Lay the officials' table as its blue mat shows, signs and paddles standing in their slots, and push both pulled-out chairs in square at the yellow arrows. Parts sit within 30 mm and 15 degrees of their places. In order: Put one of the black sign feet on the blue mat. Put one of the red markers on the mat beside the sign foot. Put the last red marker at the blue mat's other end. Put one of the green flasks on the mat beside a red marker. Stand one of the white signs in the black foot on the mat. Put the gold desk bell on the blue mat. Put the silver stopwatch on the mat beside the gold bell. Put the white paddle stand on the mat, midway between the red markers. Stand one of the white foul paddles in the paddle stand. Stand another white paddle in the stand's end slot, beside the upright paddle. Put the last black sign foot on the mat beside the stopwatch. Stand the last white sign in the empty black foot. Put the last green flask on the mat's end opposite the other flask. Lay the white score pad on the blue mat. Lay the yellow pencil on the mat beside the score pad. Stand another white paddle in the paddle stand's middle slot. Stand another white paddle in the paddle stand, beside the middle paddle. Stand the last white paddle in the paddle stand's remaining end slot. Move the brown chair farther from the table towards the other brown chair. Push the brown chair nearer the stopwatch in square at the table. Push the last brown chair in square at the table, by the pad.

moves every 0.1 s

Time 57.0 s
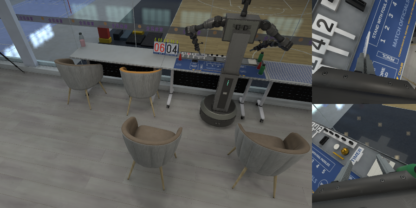C543 R828842890466571562587500549072e874776790 L649866904544589485490488401004e595765873

L451508489512512503500
L470515493508507502500
L487517497504503501500
L496512499
hold
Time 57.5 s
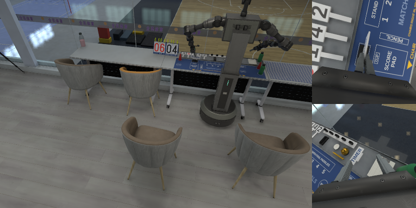C543 R828842890466571562587500549072e874776790 L635872900540591491479500402004e591762868

L500501500500500500500
hold
hold
hold
hold
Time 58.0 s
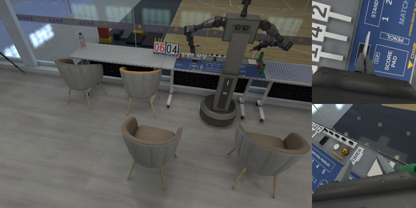C543 R828842890466571562587500549072e874776790 L635873900540591491479500402004e591762868

L499502500500501500500
L499504499
L499505499
L501505500
L503504500
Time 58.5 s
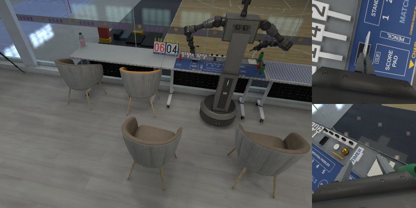C543 R828842890466571562587500549072e874776790 L635874900540591491478500403004e592764869

L504502499
L503501499499500499500
L501502499499500497500
L500503500499500495500
L498503500499500494500
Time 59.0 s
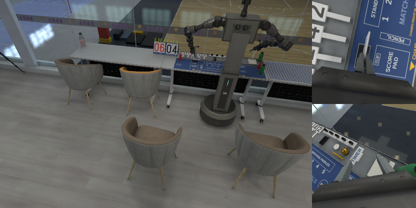C543 R828842890466571562587500549072e874776790 L636876900543590490478500403004e593765869

L498503501499500494500
L498503501499500495500
L499504500
L499505500
hold
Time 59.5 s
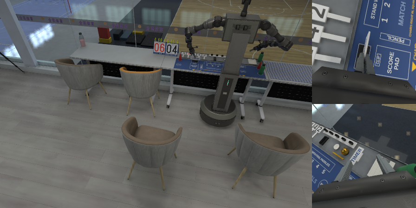C543 R828842890466571562587500549072e874776790 L635877900549587489478500403004e595768870

hold
hold
L500501500500500500523
hold
hold
hold
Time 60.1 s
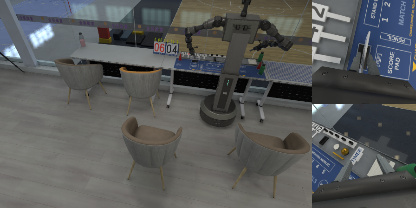C543 R828842890466571562587500549072e874776790 L635878900549586489478500403027e595768870

hold
hold
R495503501499499500508 L501493500
R485510503497498498500 L501482500
R471518507495497497500 L510475505501496500500
R460525510493497496500 L526477513502489499500
